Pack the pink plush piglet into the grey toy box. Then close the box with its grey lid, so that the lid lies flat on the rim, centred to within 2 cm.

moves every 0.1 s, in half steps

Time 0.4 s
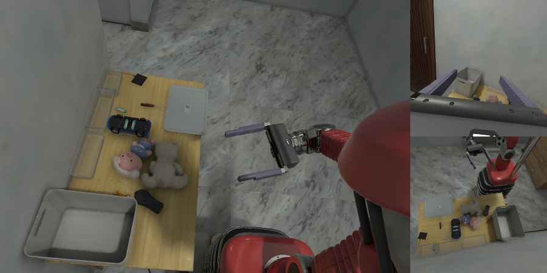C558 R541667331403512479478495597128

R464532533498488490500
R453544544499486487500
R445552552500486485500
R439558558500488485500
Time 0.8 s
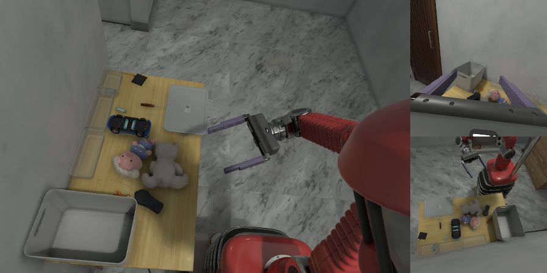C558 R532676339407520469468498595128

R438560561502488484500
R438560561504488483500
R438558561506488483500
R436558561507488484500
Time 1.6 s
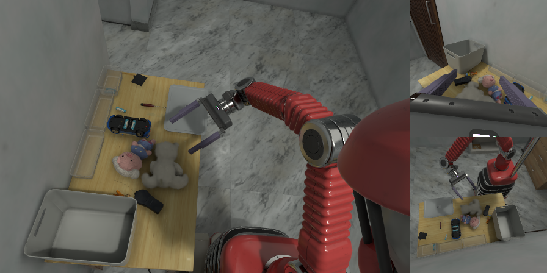C558 R504704366422545455450500587128

R437558565514494486500
R437560565515494488500
R437558563515496488500
R438562556513496489500
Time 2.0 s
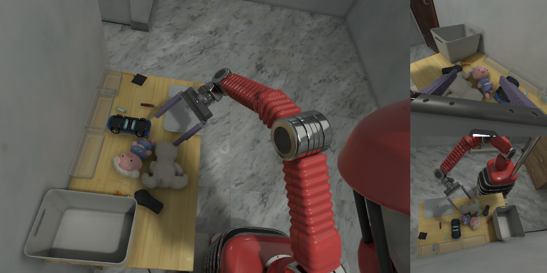C558 R491717379429556456445497584128

R441564542513496489500
R444572522509494490500
R448578503506492489500
R454580488502492489500
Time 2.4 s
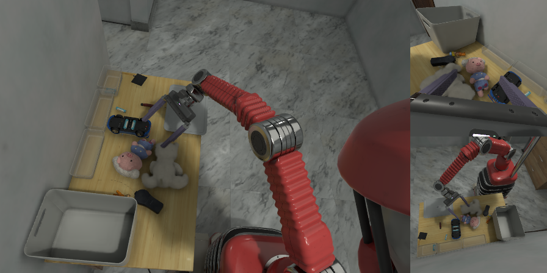C558 R479732383437563455440497580128

R460572481503492490500
R469556482502494493500
R480536486502496495500
R490518491501498497500
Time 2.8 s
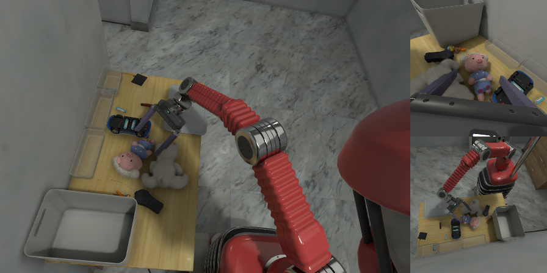C558 R474743379442567453437500577128

R497504497
R500500500500500500500
hold
R500498500
hold
R500496500
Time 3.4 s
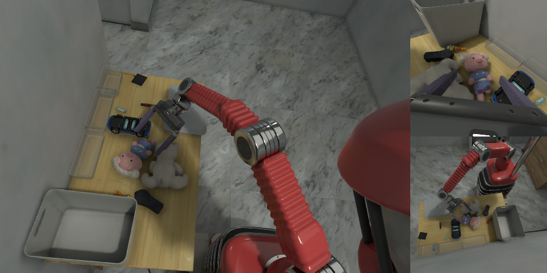C558 R473744379442567453437500577128

R500494500
hold
hold
hold
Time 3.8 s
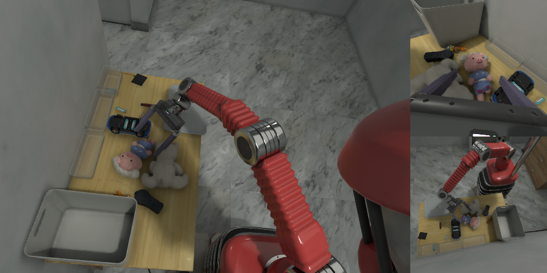C558 R473743379442567453437500577128

R496504495500500500495
R490514491
R480530482
R472544477500500500495
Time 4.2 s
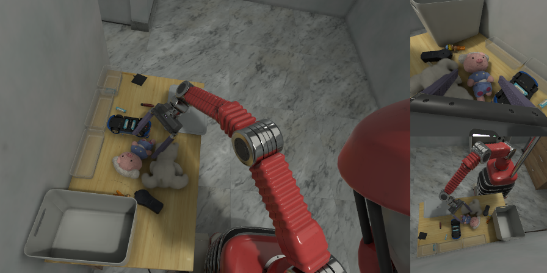C558 R470748377442567453437500577120

R465552471
R465554471500500500495
R468544474
R474534478
